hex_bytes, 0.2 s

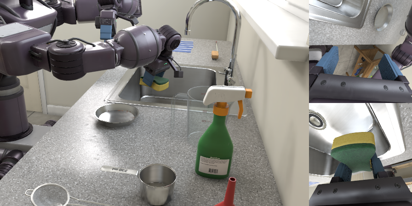R 6 384 1056, -28 94 21, -60 0 -80, 44. L -165 268 1123, 1 82 -58, 2 -58 -82, 94. Camera 1362, 2 41 91, 100 -4 0

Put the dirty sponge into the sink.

7CE5778A57E67F27AD8E47FA7FE7FB800800800000
